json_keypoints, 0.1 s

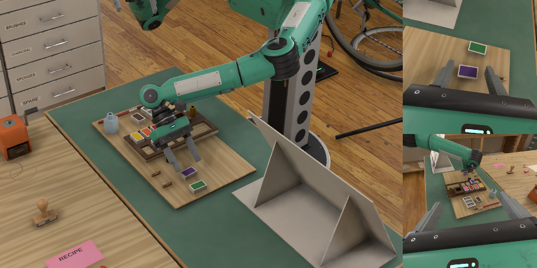R 527 -125 1075, 42 86 -31, 91 -37 19, 110. L 739 384 857, 2 73 -68, 100 -3 0, 60. Camera 1593 1439 1975, -52 -61 -60, -76 65 0
{"right": {"points": [477.4, -228.0, 1112.6, 468.4, -101.2, 1062.8, 586.4, -149.5, 1088.1]}, "left": {"points": [736.5, 296.0, 939.0, 778.8, 382.8, 857.4, 698.9, 385.1, 857.5]}}

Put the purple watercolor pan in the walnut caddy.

{"right": {"points": [477.5, -228.2, 1112.4, 468.5, -101.5, 1062.6, 586.5, -149.8, 1088.1]}, "left": {"points": [736.2, 298.1, 928.4, 778.4, 385.0, 846.8, 698.4, 387.1, 846.9]}}
